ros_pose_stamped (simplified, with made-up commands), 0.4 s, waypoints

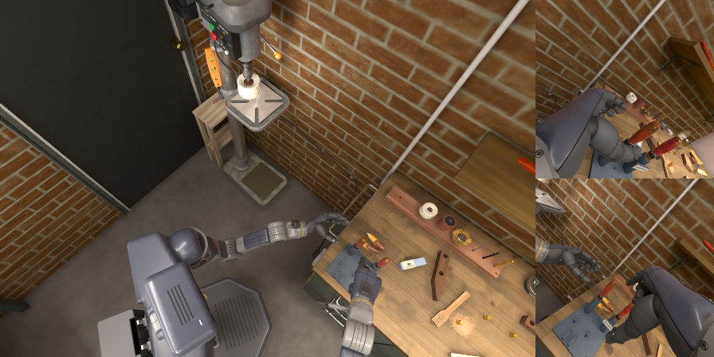R 555 -60 286, 24 25 -94, 66 67 35, 62, tips 15 -6 124, 15 99 125, 6 43 74, -10 40 66, -22 39 60. L 605 100 188, 66 -74 -14, -75 -66 0, 70, tips 15 -4 124, 21 -89 126, 4 -89 125, -12 -90 122, -28 -91 108. Base. Camera 252 -101 1295, 14 41 -90, 93 -36 -1
right_pose: {position: {x: 0.5551, y: -0.0599, z: 0.2858}, orientation: {x: 0.374, y: 0.910, z: 0.163, w: 0.065}}
right_gripper: {position: 0.0623}
right_thumb: {thumb_x: 0.0147, thumb_y: -0.0060, thumb_z: 0.1244}
right_index: {index_x: 0.0151, index_y: 0.0994, index_z: 0.1254}
right_middle: {middle_x: 0.0064, middle_y: 0.0431, middle_z: 0.0742}
right_ring: {ring_x: -0.0102, ring_y: 0.0399, ring_z: 0.0660}
right_little: {little_x: -0.0216, little_y: 0.0386, little_z: 0.0598}
left_pose: {position: {x: 0.6050, y: 0.1003, z: 0.1882}, orientation: {x: 0.688, y: -0.310, z: 0.599, w: 0.268}}
left_gripper: {position: 0.0701}
left_thumb: {thumb_x: 0.0153, thumb_y: -0.0040, thumb_z: 0.1243}
left_index: {index_x: 0.0207, index_y: -0.0892, index_z: 0.1259}
left_middle: {middle_x: 0.0042, middle_y: -0.0890, middle_z: 0.1254}
left_ring: {ring_x: -0.0124, ring_y: -0.0897, ring_z: 0.1218}
left_little: {little_x: -0.0278, little_y: -0.0910, little_z: 0.1084}
base: {forward: 0.0000, left: 0.0000, turn_left: 0.000}

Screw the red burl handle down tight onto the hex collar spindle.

right_pose: {position: {x: 0.5523, y: -0.0611, z: 0.2872}, orientation: {x: 0.374, y: 0.911, z: 0.162, w: 0.064}}
right_gripper: {position: 0.0620}
right_thumb: {thumb_x: 0.0147, thumb_y: -0.0059, thumb_z: 0.1244}
right_index: {index_x: 0.0152, index_y: 0.0989, index_z: 0.1253}
right_middle: {middle_x: 0.0065, middle_y: 0.0431, middle_z: 0.0743}
right_little: {little_x: -0.0213, little_y: 0.0387, little_z: 0.0598}
left_pose: {position: {x: 0.5790, y: 0.1304, z: 0.1977}, orientation: {x: 0.688, y: -0.310, z: 0.598, w: 0.269}}
left_gripper: {position: 0.0700}
left_thumb: {thumb_x: 0.0154, thumb_y: -0.0041, thumb_z: 0.1243}
left_index: {index_x: 0.0207, index_y: -0.0894, index_z: 0.1258}
left_middle: {middle_x: 0.0043, middle_y: -0.0892, middle_z: 0.1254}
left_ring: {ring_x: -0.0124, ring_y: -0.0899, ring_z: 0.1217}
left_little: {little_x: -0.0280, little_y: -0.0912, little_z: 0.1084}
base: {forward: 0.0002, left: -0.0003, turn_left: 0.000}
